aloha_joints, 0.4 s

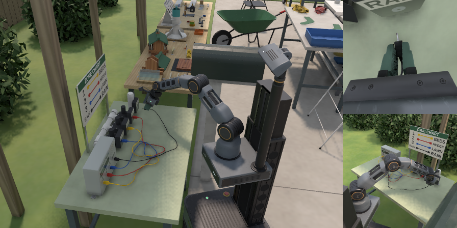R joints 57 45 75 24 39 -49, 444 -499 892, 42 -18 -89, -40 -92 0, 13. Torso joints 439. Base. Camera 752 1290 2061, -21 -80 -56, -97 25 2
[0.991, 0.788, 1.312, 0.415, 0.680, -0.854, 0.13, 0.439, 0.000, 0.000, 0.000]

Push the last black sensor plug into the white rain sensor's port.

[0.981, 0.873, 1.157, 0.388, 0.733, -0.818, 0.00, 0.439, 0.000, 0.000, 0.000]
